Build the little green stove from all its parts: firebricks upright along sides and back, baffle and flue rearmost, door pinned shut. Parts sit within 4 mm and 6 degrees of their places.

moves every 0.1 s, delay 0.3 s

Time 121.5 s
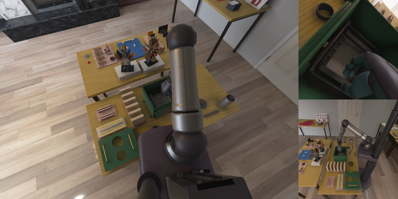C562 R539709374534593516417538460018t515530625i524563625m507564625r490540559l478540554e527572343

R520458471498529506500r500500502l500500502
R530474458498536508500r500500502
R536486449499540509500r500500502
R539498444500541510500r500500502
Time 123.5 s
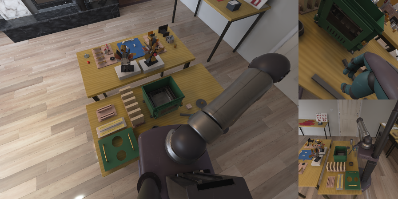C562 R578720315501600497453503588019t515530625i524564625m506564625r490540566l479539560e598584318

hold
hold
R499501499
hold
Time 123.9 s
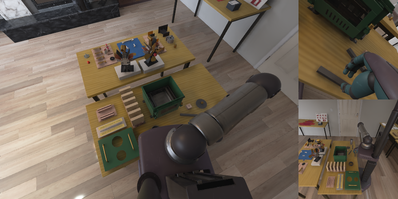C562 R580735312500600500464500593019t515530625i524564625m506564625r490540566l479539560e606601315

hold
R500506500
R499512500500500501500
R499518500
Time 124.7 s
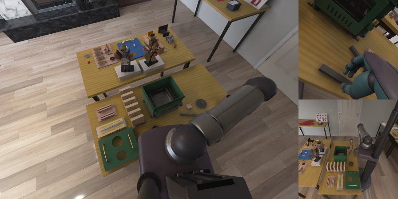C562 R580740312500600500465500594019t515530625i524564625m506564625r490540566l479539560e607606315

hold
hold
Rt500506500i500496500m500496500
hold
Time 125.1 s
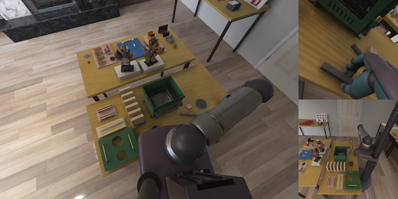C562 R580743312499600500465500594019t515530625i524564625m506564625r490540566l479539560e608609315

Rt500506500i500495500m500496500
Rt501501499i500499500m501500500
Rt501509497i499497499m500497499r500500499l500500499
Rt502516494i499493497m500493497r500500497l501500497
R499498500t502521493i498491497m499491496
R499491500t502520493m499491496r500500497l501501497
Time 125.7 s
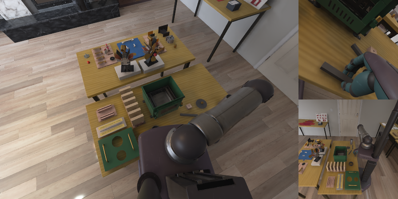C562 R580743312500600500465500594013t515534625i524561626m507561625r490540566l478539560e608609315

R499480500500499500500r500500497l501501497
R498464501499496499500t502518493i499490496r500500497
R497450503499493499500r500500497l500500498
R494439507498489499500
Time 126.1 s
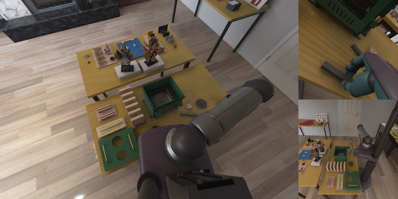C562 R580742312500600500465500594010t515536624i523561625m506561625r490540562l479539556e607609315

R491433511498486499500r500501497l500500498
R486431516497483499500e456420509
R482432521497480498500e447420507
R477435527496477498500t501518493r499501499l500501499
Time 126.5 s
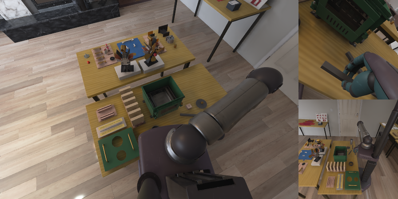C562 R579727314501600499458501591010t515536624i524561625m506561625r491540559l479540554e603595317

R474439532496475497500
R470444537496473497500
R467448540496471496500i499491497m500490495r500501499l500501499
R463454544496469495500
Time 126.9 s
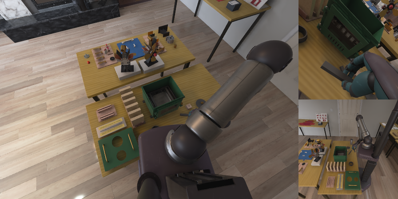C562 R573704322504600495437506577010t515536624i524561625m506561625r490542557l479541552e583565320

R461459547496468495500
R459466550497466494500
R458471552497465494500
R456478554498463494500
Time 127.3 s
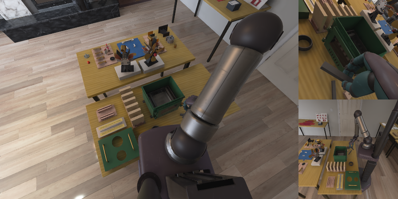C562 R564691333509599493418512556010t515535624i524561625m506561625r490542556l478542551e566553320

R455485555499462493500
R454494555500461493500
R456503553500460492500
R459515548501460493500e467526528
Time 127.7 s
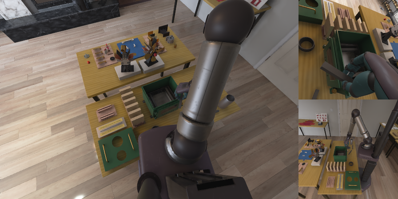C562 R550682352519598496403520516010t515536624i524561625m506561625r490542556l478542551e542547322

R466528540502462493500e473533531
R476544527502471495500e484539534
R487556515502481497500e492544536
R495563505501490498500e501547535
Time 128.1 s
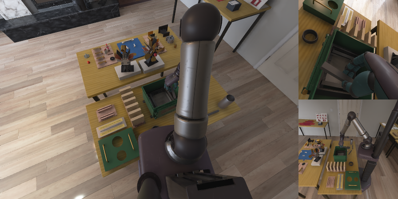C562 R538684366526596505406527480010t515536624i524561625m506561625r490542556l478542551e533551327

R499563501
R500554499
R500541499
R500524498
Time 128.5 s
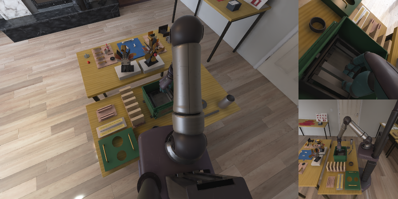C562 R533701372528595512413531460010t515536624i524561625m506561625r490542556l478542551e529564338

hold
R501503499
hold
hold
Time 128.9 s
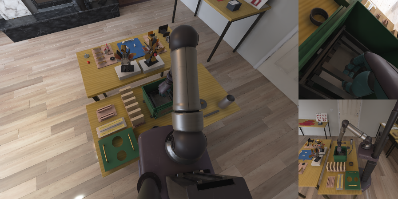C562 R533714371528595513414531460010t515536624i524561625m506561625r490542556l478542551e530575345

R500499499t503518493
R500500499
R501504499
R502509499500501499500
R502513500
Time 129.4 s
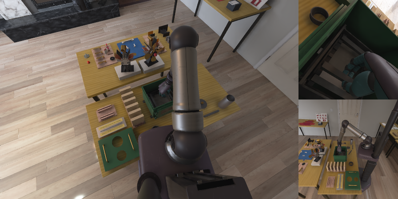C562 R533714372528595513414531460010t515536624i524561625m506561625r490542556l478542551e530576345

R501513500
R500509500
hold
R501501499
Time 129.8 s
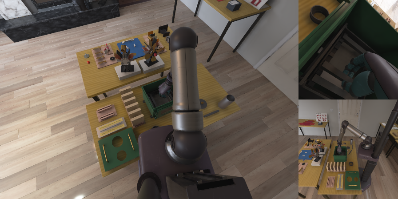C562 R534717372529595513414532460010t515536624i524561625m506561625r490542556l478542551e530579347

hold
hold
hold
Rt501514496i498493498m499492497
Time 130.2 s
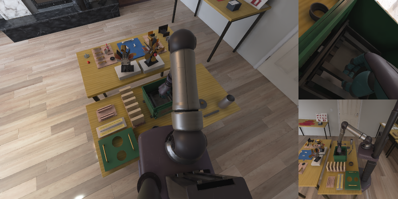C562 R534719372529595512414532461010t515536624i524561625m506561625r490542556l478542551e530580347

Rt500505499i499498499m500497499
R500498499t500499500i500501500m500501500
R500497499t500497500i501503500m500503500
R500492499
R500485499
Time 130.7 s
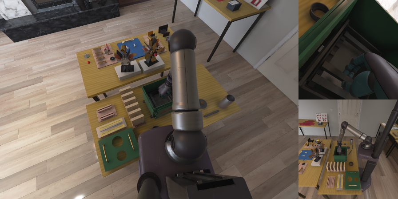C562 R534719372529595512414532461012t515534624i523561625m506561625r490542556l478542551e530581347

R498473498t500499500i500499500e498479490
R496462497t500498500i500499500r500498503l500499501
R496447497i499500500r500498506l501498505
R498437497499501500500r500498505l500499504
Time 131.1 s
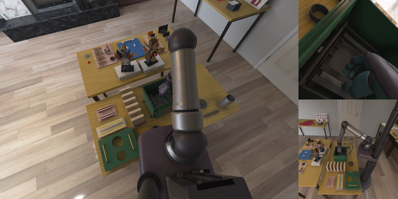C562 R534717372529595513414532461017t515532624i524564625m506564625r490542556l478542551e530579346

R502431497499505501500l500499503
R509433496499510502500r500500502l501498503e502455466
R526446492499519504500r500500502l501499503e517464471
R545461488499527505500r500500502e530474478
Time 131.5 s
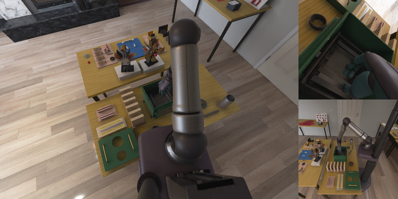C562 R533701371529595512414532461018t515530624i523563625m506564625r490540561l478540555e528568340

R561479484499532506500r500500502e540486487
R569492482499533507500r500500502l500500501
R572502481500532507500r500500502l500500501
R573509480500531507500l500500501
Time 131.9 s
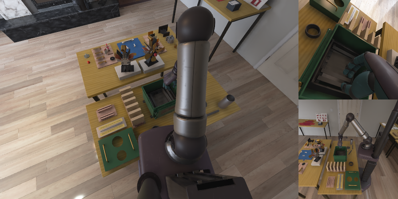C562 R541684369527596506406528479019t515530624i523564625m506564625r490540564l479539558e531555331

R572515479501530506500
R572519479501529505500
R571523479502528505500e556522500
R570525479502527505500e558525498
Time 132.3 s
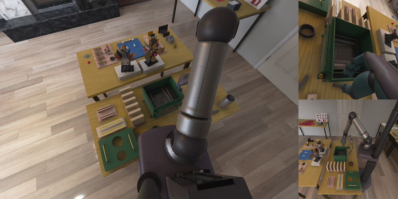C562 R562685363520598497403520512019t515530624i523564625m506564625r490540566l479539559e545555330

R569528479503527505500e559529495
R567531480503527504500e557532493
R565535480503527504500
R563538481504526503500
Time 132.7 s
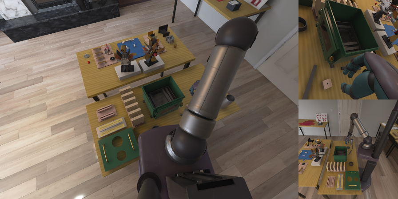C562 R584692357513599493410514541019t515530624i523564625m506564625r490540566l479539559e562561330

R561541481504526503500
R558545482504526503500
R554550483504525502500
R549554484504524502500
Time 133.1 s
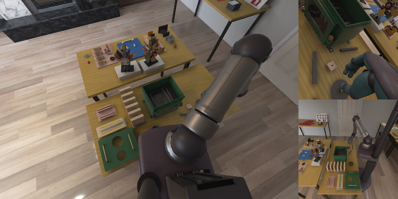C562 R604703352506600494425509566019t515530624i523564625m506564625r490540566l479539559e580572328

R540557486505523501500e541555479
R532558489504521501500e535554479
R520551492504516501500
R511541495503511500500
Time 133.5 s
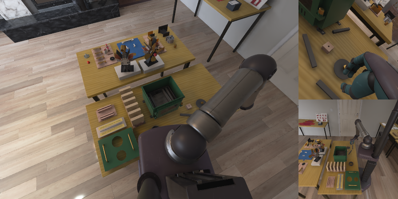C562 R621719347501600496445504583019t515530624i523564625m506564625r490540566l479539559e594587324

R504526498502507500500
R501513499
hold
hold
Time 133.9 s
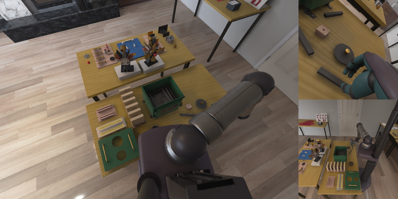C562 R628734345500600500460500592019t515530624i523564625m506564625r490540566l479539559e604603319

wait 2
R499505499
R499512500
R499517500
R500517500500499499500
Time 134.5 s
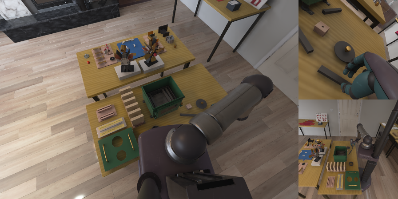C562 R628737345500600500462500593019t515530624i523564625m506564625r490540566l479539559e605606318

R499512499
hold
R499502499500500500500
hold
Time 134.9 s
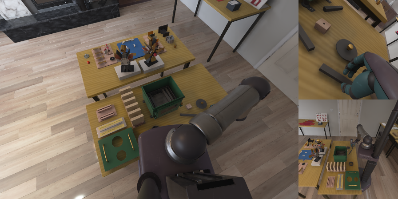C562 R628741346500600500462500593019t515530624i523564625m506564625r490540566l479539559e605610318

hold
hold
Rt500505500i500496500m500495500
hold
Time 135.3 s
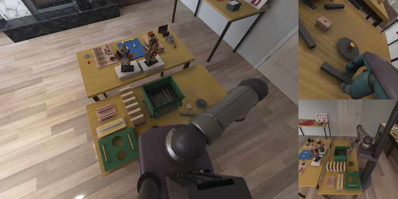C562 R628743345500600500462500592019t515530624i523564625m506564625r490540566l479539559e605611318

Rt500505500i500496500m500495500
Rt500501500i501500500m500499500
Rt501508497i500497499m500497498r500500499
Rt502516495i499494498m500493497r500500497l501501498
R499498499t502521492i498491497m499490495
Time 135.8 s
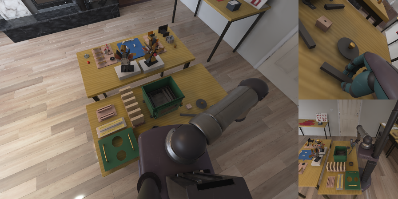C562 R628743345500600500462500592013t515533625i524561625m506560626r490540566l479539559e605611318

R499490499t502519493r500500497l501500497
R498479500500498500500t502519493i498490497r500500497l500500498
R496461501499495499500r500500497l500500498
R491446502498491499500r500500497l500500498e486451508
R483436504498487499500
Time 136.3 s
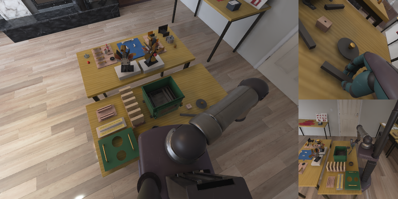C562 R628742345500600500462500592010t515535624i523560625m506560625r490540563l479539557e605611318

R474432505497483499500r500501497l500501498
R463434508497480498500
R455438510496478498500l500501498
R448443512496477497500
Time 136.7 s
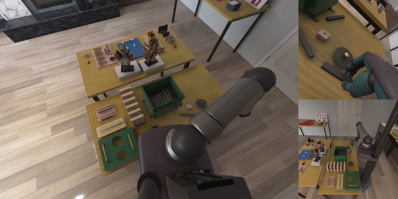C562 R625726346501600499453502588010t515535624i523560625m506560625r490540559l479539554e602598320

R443448513496476497500r499501499l500501498
R439453514496475497500e449453511
R436457514496474497500
R433462514497474497500t501519493i499490496r500501499
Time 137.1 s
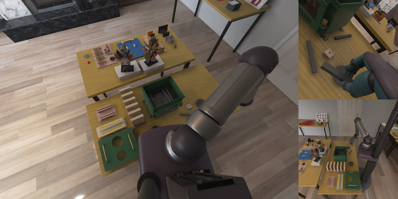C562 R612707349505600496434507575010t515535624i523560625m506560625r490541557l478541552e590580325

R431466515497473496500
R429470515497473496500
R428473516498473495500
R427477515498473495500e447476498
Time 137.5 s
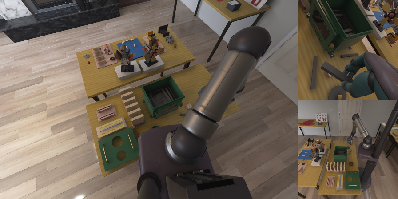C562 R592695354510599494417512554010t515535624i524560625m506560625r490542556l478542551e573566328

R426480515499472495500
R425484515499471495500
R425488516499471495500
R424493516499470495500
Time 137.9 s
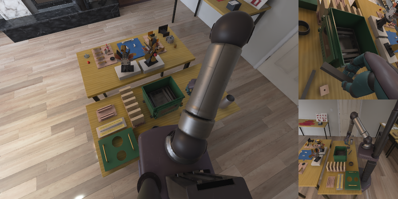C562 R571687359517598496405518527010t514535624i524560625m506560625r490542556l478542551e556557329

R425498516500469494500
R428508514501467494500e456507507
R435519513502467494500e461515512
R453536508502473495500e473526521
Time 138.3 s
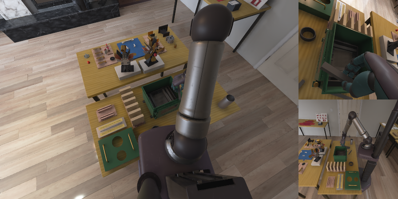C562 R548683364524597501403524496010t514535624i524560625m506560625r490542556l478542551e540552328

R471550505501481497500e484536529
R488561501501489499500e496544534
R496564500e504548534
R500556499e507543529
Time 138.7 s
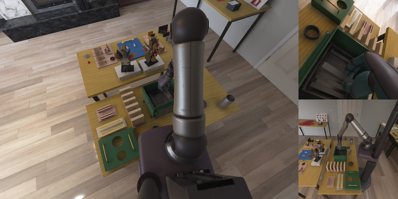C562 R528692368528595512412530463010t514535624i524560625m506560625r490542556l478542551e526558333

R501543498e506535521
R500526499e504522513
R500513498500500500500e502513507
Re501503502
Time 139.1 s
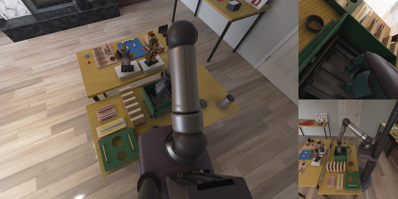C562 R527709369528595513414531460010t514535624i524560625m506560625r490542556l478542551e527569341

hold
hold
hold
hold
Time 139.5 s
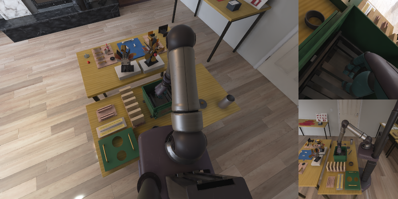C562 R527714368528595513414531460010t514535624i524560625m506560625r490542556l478542551e528575344

R501498499
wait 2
R502502500500500499500
R502506500499501498500t503519493i498490496m500490496r500501500
R502509500
R502510499
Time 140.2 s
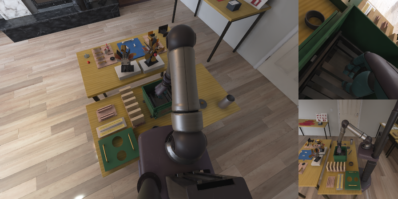C562 R527714368528595513414531460010t514535624i524560625m506560625r490542556l478542551e528575344

R501509499
R501508499
R500505500
hold
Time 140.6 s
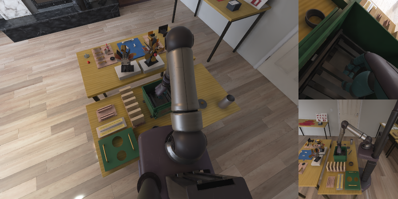C562 R527716369529595512414532460010t515535624i524560625m506560625r490543556l478542551e527577345

hold
hold
hold
R501499499t501510497i499495498m500495498
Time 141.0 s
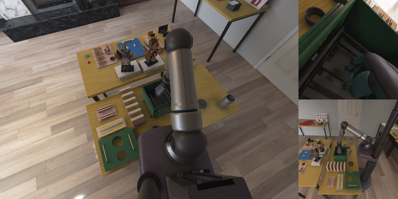C562 R527719369529595512414532460010t515535624i524560625m506560625r490543556l478542551e527579346

Rt500501500i500499500m500499500
Rt500498500i500502500m500502500
R501497499t500497500i500503500m500503500
R500492499
R500485498i500501500
R498474498t500498500r500498503l500499503
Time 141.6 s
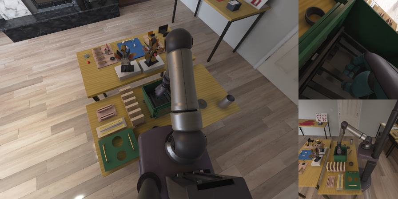C562 R528719369529595512414532460013t515533625i524561625m506561626r490543556l478542551e527579346

R496462497r500497504e494469483
R495448497r500498506l501498506e493459475
R497437498500501500500i500501500r500500504e493453469
R502432497500506501500r500500503l500500503e496452465
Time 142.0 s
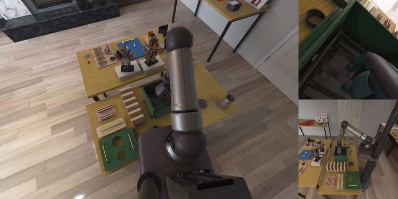C562 R527715369529595512414532460017t515531624i524563625m506563626r490542557l478541551e526576345

R507434497499513502500r500500502l500500502e501454464
R516445493499524503500r500500502l500500502e510462468
R525458489499533505500r500500502
R535472484499539506500r500500502
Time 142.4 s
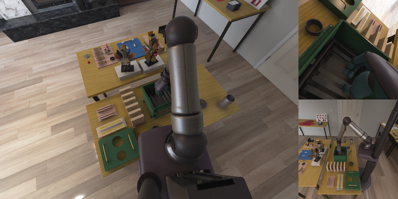C562 R526698368529595512413532461019t514530624i524564625m506563626r490541563l479539557e524562336

R541481481500542507500
R545489479500542507500
R547494478501543507500
R548498477502543506500
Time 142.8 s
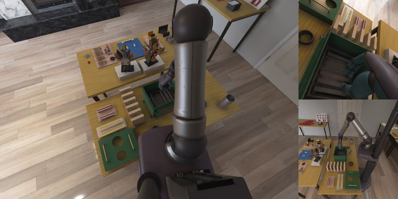C562 R532683365527596503405527488019t514530624i524564625m506563626r490540565l478539559e529551327

R549502476503543506500
R550505476504543505500e541496488
R550509475505543505500
R550512475505543504500
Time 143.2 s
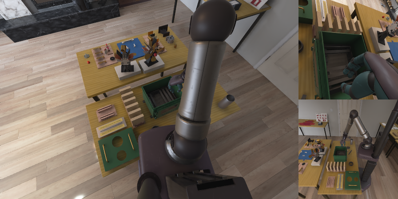C562 R546680359518598492408520533019t514530624i524564625m506563626r490540566l478539559e539547323

R548516474505542504500
R547520475506542503500
R545525476506542502500
R541532478506543501500
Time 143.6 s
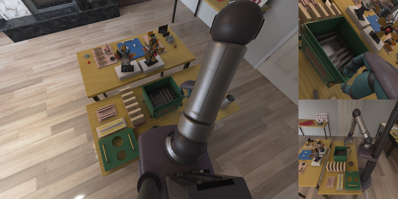C562 R561683352508599491431513572019t514530624i524564625m506563626r490540566l478539559e552547319

R537540480506542501500
R528552484505535500500
R519563489504527499500
R510570494503517498500
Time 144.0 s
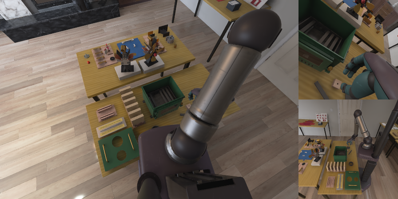C562 R576692345500600495475505597019t514530624i524564625m506563626r490540566l478539559e567555322

R504573497
R501573498
R499569498
R499557498
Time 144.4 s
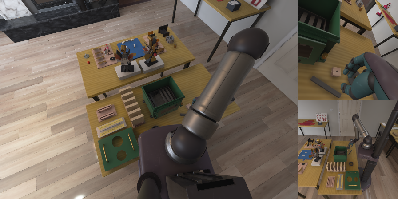C562 R582708342499600499502501600019t514530624i524564625m506563626r490540566l478539559e575571331

R499543498500500500500
R499526499
hold
hold
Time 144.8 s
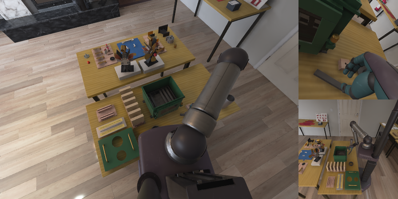C562 R582730341500600500506500600019t514530624i524564625m506563626r490540566l478539559e581594338

hold
hold
hold
hold
